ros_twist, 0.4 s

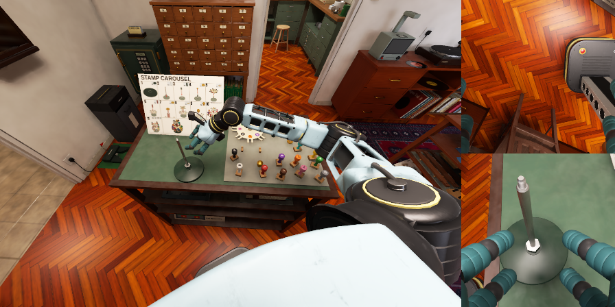R 528 -75 177, 35 57 -74, 85 -53 -1, 38, tips 19 -27 131, 19 27 131, -19 27 131, -19 -27 131. L 292 450 399, 0 0 -100, 0 -100 0, 112, tips 19 66 131, 19 -66 131, -19 -66 131, -19 66 131. Base. Head -26 52. Camera 119 -32 622, 55 -27 -79, -44 -90 0

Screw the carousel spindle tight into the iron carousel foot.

right_twist: {linear: {x: 0.026, y: 0.066, z: -0.155}, angular: {x: 0.35, y: -0.15, z: 0.57}}
right_gripper: {position: 0.038}
right_thumb: {thumb_x: 0.000, thumb_y: 0.000, thumb_z: 0.000}
right_index: {index_x: 0.000, index_y: 0.000, index_z: 0.000}
right_middle: {middle_x: 0.000, middle_y: 0.000, middle_z: 0.000}
right_ring: {ring_x: 0.000, ring_y: 0.000, ring_z: 0.000}
left_twist: {linear: {x: 0.000, y: -0.001, z: 0.000}, angular: {x: 0.00, y: 0.00, z: 0.00}}
left_gripper: {position: 0.112}
left_thumb: {thumb_x: 0.000, thumb_y: 0.000, thumb_z: 0.000}
left_index: {index_x: 0.000, index_y: 0.000, index_z: 0.000}
left_middle: {middle_x: 0.000, middle_y: 0.000, middle_z: 0.000}
left_ring: {ring_x: 0.000, ring_y: 0.000, ring_z: 0.000}
cmd_vel: {linear: {x: 0.000, y: 0.000}, angular: {z: 0.000}}
head: {pan: 0.00, tilt: 0.00}
